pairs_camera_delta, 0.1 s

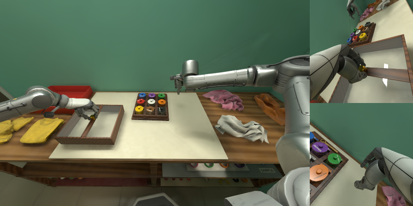R 156 -94 724, 4 70 71, -7 -71 70, 31, tips 13 18 134, 17 84 135, 7 47 80, -11 44 71. L -362 80 596, 5 72 69, -81 43 -40, 15, tips 16 -35 134, 25 -67 135, 7 -65 135, -11 -45 61. Base. Camera 560, 0 -74 -67

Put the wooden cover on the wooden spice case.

R: position x=+48 y=+13 z=-29 rotation rx=-1.6 ry=-1.6 rz=-1.0 grip=+1 thumb thumb_x=+0 thumb_y=+0 thumb_z=+0 index index_x=+0 index_y=+0 index_z=+0 middle middle_x=+0 middle_y=+0 middle_z=+0 ring ring_x=+0 ring_y=+0 ring_z=+0 | L: position x=+0 y=-1 z=-1 grip=-14 thumb thumb_x=+3 thumb_y=-29 thumb_z=-12 index index_x=-2 index_y=+16 index_z=-5 middle middle_x=-1 middle_y=+14 middle_z=-7 ring ring_x=+0 ring_y=-1 ring_z=-1 | base forward=+0 left=+0 turn_left=+0.0
